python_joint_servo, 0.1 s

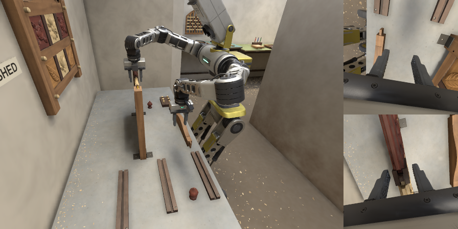R joints 110 10 -104 71 107 -96 -33, 500 -63 326, -1 -18 -98, -100 0 1, 46. L joints 104 58 -119 137 83 -73 -12, 297 200 178, 0 -1 -100, 100 0 0, 46. Torso joints 386. Base. Camera 509 929 695, -19 -83 -53, -98 21 3
right.servo_j([1.922, 0.183, -1.819, 1.233, 1.865, -1.678, -0.578])
right.gripper.move(0.046)
left.servo_j([1.822, 1.015, -2.078, 2.388, 1.445, -1.269, -0.210])
left.gripper.move(0.046)
torso.move(0.386)
base.move(0.000, 0.000, 0.000)

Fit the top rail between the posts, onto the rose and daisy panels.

right.servo_j([1.973, 0.175, -1.810, 1.207, 1.900, -1.713, -0.596])
right.gripper.move(0.043)
left.servo_j([1.755, 0.900, -2.077, 2.404, 1.372, -1.238, -0.052])
